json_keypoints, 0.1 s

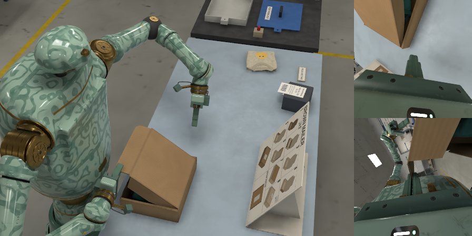R 230 -27 194, -5 100 0, -16 -1 -99, 2. L 394 311 155, 3 -47 -88, -21 86 -46, 0. Base. Camera 775 -978 1366, -25 71 -66, 95 32 -1
{"right": {"points": [236.5, -146.6, 194.3, 232.1, -26.7, 205.0, 228.5, -26.9, 183.3]}, "left": {"points": [391.3, 367.5, 261.2, 392.3, 319.9, 150.6, 396.5, 302.7, 159.9]}, "base": [0.0, 0.0, 0.000]}

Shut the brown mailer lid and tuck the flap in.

{"right": {"points": [235.9, -147.0, 193.5, 232.1, -27.0, 202.7, 228.8, -27.3, 182.7]}, "left": {"points": [391.5, 367.6, 261.0, 392.5, 320.0, 150.4, 396.7, 302.7, 159.7]}, "base": [0.1, -0.2, 0.000]}
